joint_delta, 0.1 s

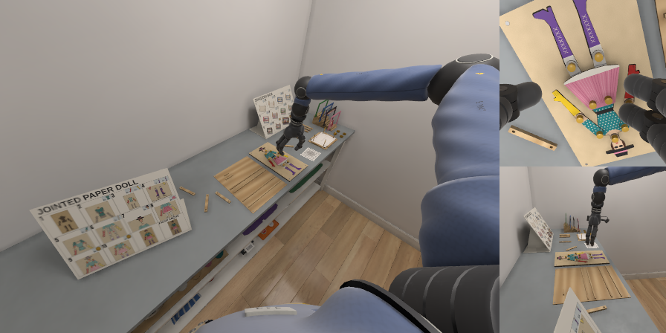R joints 104 50 -116 93 -70 4 37, 834 -420 125, 10 0 -100, -9 100 -1, 75, tips 0 -50 176, 15 47 176, -15 47 176. Torso joints 712. Base. Camera 138 -26 728, 70 -16 -69, -22 -97 0

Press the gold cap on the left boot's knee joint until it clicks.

R556495463507467562403505t500499501i500504502m500504502
